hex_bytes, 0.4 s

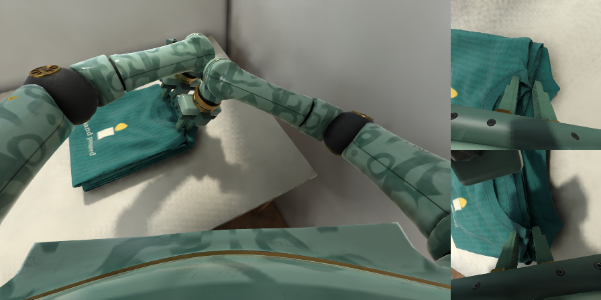R -125 444 316, -57 82 -2, 74 53 41, 23. L -190 444 444, -59 80 13, 76 49 42, 22. Base. Camera 1310, 0 89 47, 100 0 0

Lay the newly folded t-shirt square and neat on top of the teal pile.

8077B28017F67FC800E4A8007B3800800800800E52800800800
